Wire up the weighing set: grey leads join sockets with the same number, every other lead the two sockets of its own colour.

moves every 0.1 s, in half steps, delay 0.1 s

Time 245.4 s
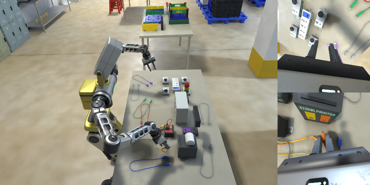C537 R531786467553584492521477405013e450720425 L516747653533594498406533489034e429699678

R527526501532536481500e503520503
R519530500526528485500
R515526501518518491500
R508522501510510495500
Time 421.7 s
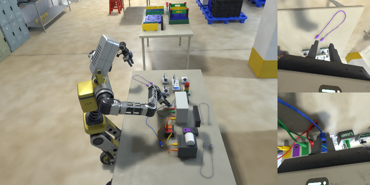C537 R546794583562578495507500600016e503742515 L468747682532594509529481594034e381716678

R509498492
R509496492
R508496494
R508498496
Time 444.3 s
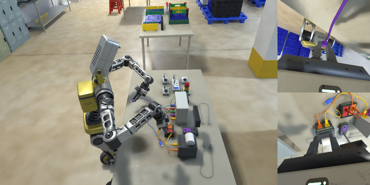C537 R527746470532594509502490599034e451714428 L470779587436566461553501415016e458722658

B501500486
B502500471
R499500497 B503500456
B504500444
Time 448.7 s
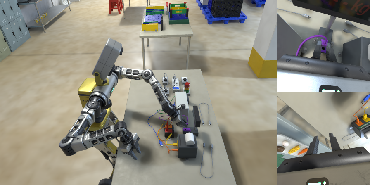C537 R483746424532594493547490588034e396714421 L569782513565576496492501400016e504712575

hold
L498502499
L496506499
L495510496
L497510497501500498500
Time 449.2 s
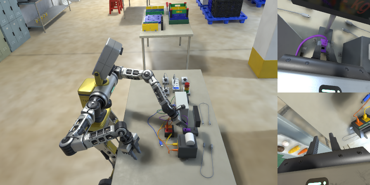C537 R483746424532594493547490588034e396714421 L569782512565576496493501400016e504713575

L497508497e501512498
L496508499e504518501
L496510499e503518503
L497510497e500510500
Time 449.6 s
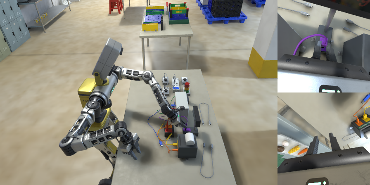C537 R483746424532594493547490588034e396714421 L568784512566575496492501400016e504715574

L497510497
L498510499
L499510502500498500500
L502510501
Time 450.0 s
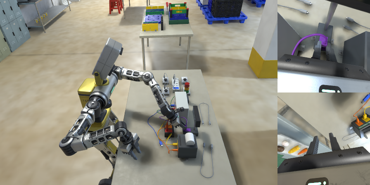C537 R483746424532594493547490588034e396714421 L567786511566575496492501400016e504717574

L500512500500500500500
L500514500
L500518500
L500522500
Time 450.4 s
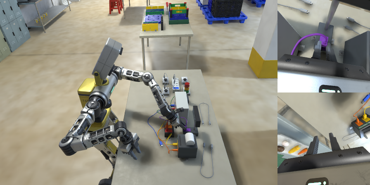C537 R482746424533594493547490588034e395714421 L567787511566575496493501400016e503718574

L500522500
L499524502
L499528502
L499532502
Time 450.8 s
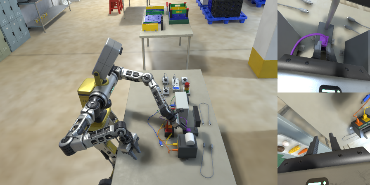C537 R482746425533594493547490588034e395714421 L567788511567574496493501400016e503719574

L499536504
L499540504
L499542504
L497540503
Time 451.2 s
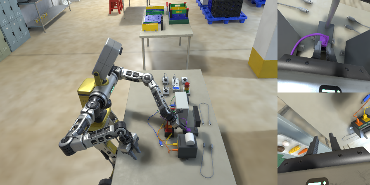C537 R482746424533594493547490588034e395714421 L567789511568573496493501400016e503720574

L496544505
L496548505
L496550505
hold
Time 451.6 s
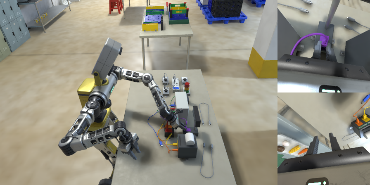C537 R482746425533594493547490588034e395714421 L567790511569573495493500400016e503720574

L504506499499500502500
hold
hold
L504506499500500500500
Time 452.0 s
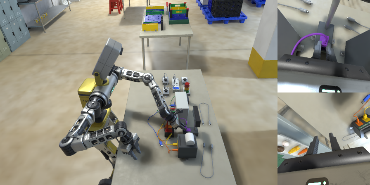C537 R483747424532594493547490588034e396714421 L567790511569572495493500400016e504720574

hold
hold
L504506499501500504500
L505506497501500509510
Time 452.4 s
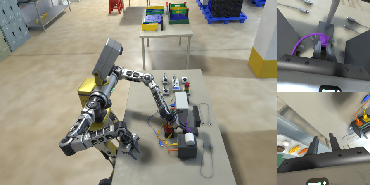C537 R482746424533594493547490588034e396714421 L567790511569573495493500400016e503720574

hold
hold
hold
L497496501
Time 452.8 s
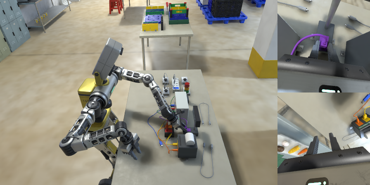C537 R483746424532594493547490588034e396714421 L568790511566575496493500400026e503721573

L489486503499500496500
L475468504501500492500
L459440503499504496500
L448418499500510500503
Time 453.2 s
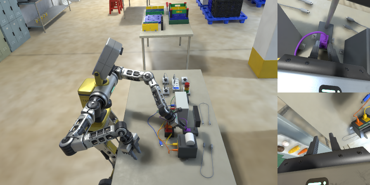C537 R483746424532594493547490588034e396714421 L564786512569573496493501400026e504717575

L443406494501520503500e504418539
L439406488501530504500e500420544
L430412483501538504500e497430547
L418426481501542504500e494442544
